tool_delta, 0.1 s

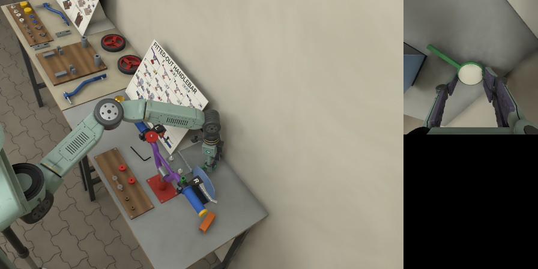R 213 1225 830, 17 98 -5, 33 -1 94, 54. Base. Camera 1263, 11 78 62, 99 -14 0

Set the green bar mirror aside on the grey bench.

R496496447501494509491 B500500500
